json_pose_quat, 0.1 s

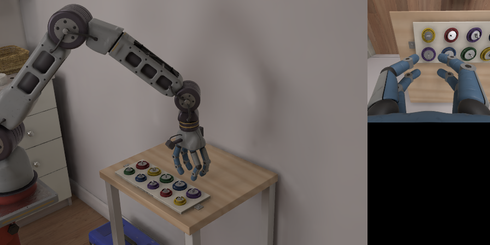R 719 -410 898, 1 0 -100, -2 100 0, 37, tips 19 -27 147, 18 27 147, -18 26 147, -18 -27 147. Base. Camera -122 -1353 1634, 60 69 -41, 74 -67 -5
{"arm": {"position": [0.719, -0.410, 0.898], "rotation": [0.003, -0.011, 1.000, -0.001], "gripper": 0.037, "thumb": [0.019, -0.027, 0.147], "index": [0.018, 0.027, 0.147], "middle": [-0.018, 0.026, 0.147], "ring": [-0.018, -0.027, 0.147]}, "base": [0.000, 0.000, 0.000]}

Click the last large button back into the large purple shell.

{"arm": {"position": [0.744, -0.410, 0.942], "rotation": [0.003, -0.011, 1.000, 0.000], "gripper": 0.040, "thumb": [0.019, -0.028, 0.147], "index": [0.018, 0.028, 0.147], "middle": [-0.018, 0.028, 0.147], "ring": [-0.018, -0.028, 0.147]}}
